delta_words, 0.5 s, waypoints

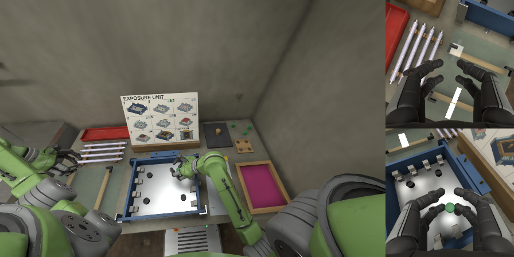R -82 625 252, -65 72 24, 34 -1 94, 16, tips 18 -16 146, 18 16 147, -18 17 147, -18 -17 147. L -569 600 261, 38 91 18, 43 0 -90, 25, tips 18 21 146, 18 -20 146, -18 -20 146, -18 20 146. Base. Camera 770, 0 78 63, 100 0 0

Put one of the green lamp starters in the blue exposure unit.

R left 137 down 37 near 103 ccw 20 close 1t500500501i500500500m500495499r500505499 L right 0 open 1t500500500i500500500m500500500r500500500
